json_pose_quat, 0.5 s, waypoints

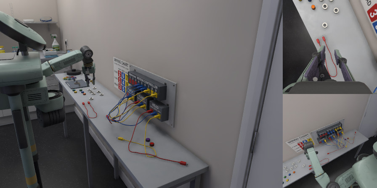R 529 470 195, 12 30 -95, 94 -35 1, 28. Base. Camera 212 -1123 678, 39 86 -34, 91 -41 1
{"arm": {"position": [0.529, 0.470, 0.195], "rotation": [0.090, -0.811, -0.561, -0.136], "gripper": 0.028}, "base": [0.000, 0.000, 0.000]}

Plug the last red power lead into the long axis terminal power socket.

{"arm": {"position": [0.519, 0.534, 0.116], "rotation": [0.090, -0.718, -0.683, -0.093]}}
